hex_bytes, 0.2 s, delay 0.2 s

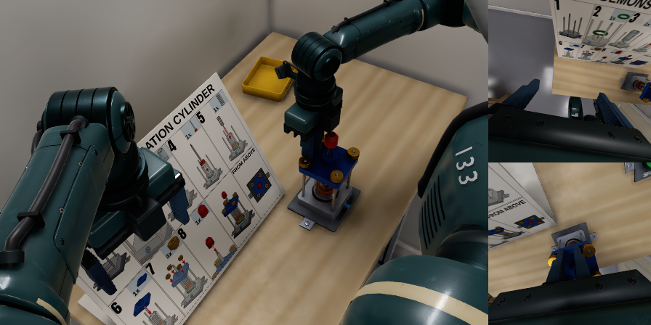R 87 649 585, 1 100 -1, 66 0 75, 18. L -151 479 281, 0 100 0, 64 0 77, 110. Base. Camera 794, -5 76 65, 100 6 0

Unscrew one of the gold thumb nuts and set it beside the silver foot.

7FA7FC75C800800800D6C800800800800800800000800800800
